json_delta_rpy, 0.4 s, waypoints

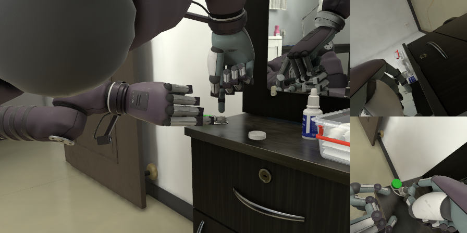R 641 -423 671, -16 -5 -99, 95 26 -16, 0, tips 34 88 105, 29 118 140, 6 31 67, -9 30 62, -21 30 57. L 637 -382 652, 85 -49 -20, 50 87 -2, 27, tips 15 -11 139, 15 -72 141, 6 -35 80, -9 -32 70, -22 -32 62. Camera 92 -680 789, 81 54 -21, 55 -84 -4

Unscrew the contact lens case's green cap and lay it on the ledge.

{"right": {"position": {"x": -0.5, "y": -0.9, "z": -17.4}, "thumb": {"thumb_x": -0.1, "thumb_y": -0.1, "thumb_z": 0.0}, "index": {"index_x": 0.1, "index_y": 0.3, "index_z": 0.2}, "middle": {"middle_x": 0.1, "middle_y": -0.2, "middle_z": 0.0}, "ring": {"ring_x": 0.0, "ring_y": 0.0, "ring_z": -0.1}, "little": {"little_x": 0.0, "little_y": -0.4, "little_z": 0.3}}, "left": {"position": {"x": -0.3, "y": 0.0, "z": 0.1}, "thumb": {"thumb_x": 0.1, "thumb_y": 0.1, "thumb_z": 0.0}, "index": {"index_x": 0.0, "index_y": -0.2, "index_z": 0.0}, "middle": {"middle_x": 0.0, "middle_y": -0.5, "middle_z": -0.1}, "ring": {"ring_x": 0.5, "ring_y": 0.1, "ring_z": -0.1}, "little": {"little_x": 0.0, "little_y": 0.0, "little_z": 0.1}}}
